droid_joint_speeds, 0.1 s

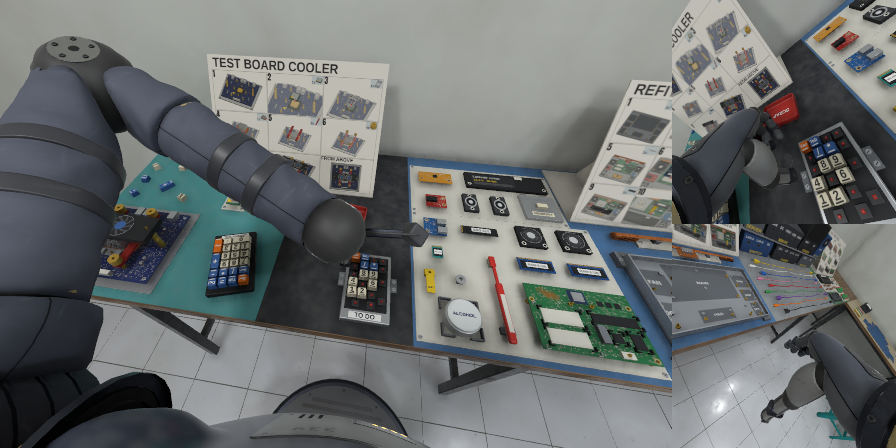R joints 89 146 -77 110 -99 67 -156, 109 -701 1007, 0 0 -100, 53 -85 0, 96, tips 15 -12 123, 21 106 124, 4 106 125, -13 107 122, -28 104 102. L joints 105 21 -110 133 57 -88 122, 405 37 906, 0 0 -100, -99 -10 0, 14, tips 18 -27 107, 17 -68 108, 6 -43 74, -10 -40 66, -21 -39 60. Torso joints 632. Base. Camera 124 11 1337, 61 10 -78, 16 -99 0

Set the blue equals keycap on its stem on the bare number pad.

[0.01, 0.00, -0.01, -0.01, 0.01, 0.00, -0.02, 0.00, 0.000, 0.000, 0.000, 0.000, 0.000, 0.000, 0.000, 0.000, 0.000, 0.000, 0.000, 0.000, 0.000, 0.000, 0.000, 0.01, 0.68, -0.11, -0.15, -0.05, 0.08, -0.19, 0.85, -0.013, 0.021, -0.010, 0.003, 0.003, -0.009, 0.000, 0.000, 0.000, 0.000, 0.000, 0.000, 0.000, 0.000, 0.000, 0.000, 0.000, 0.000, 0.00]
